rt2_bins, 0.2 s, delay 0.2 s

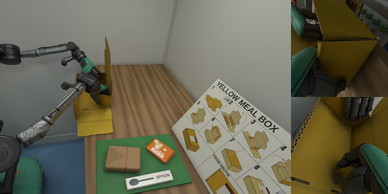R 602 26 818, 17 -2 -98, 33 94 4, 0, tips 16 44 121, 21 58 125, 5 54 123, -12 54 122, -23 54 109. L 628 228 832, 66 -6 -75, 9 100 0, 4, tips 15 -40 123, 21 -59 124, 4 -60 125, -13 -60 121, -28 -60 109. Base. Camera 499 -640 1350, 39 72 -58, 91 -39 13

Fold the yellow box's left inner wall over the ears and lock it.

0 128 128 128 128 128 128 255 128 128 128 128 128 128 128 128 128 128 128 128 128 128 128 128 128 128 128 128 128 255 128 128 128 128 128 128 128 128 128 128 128 128 128 128 128 128 128 128
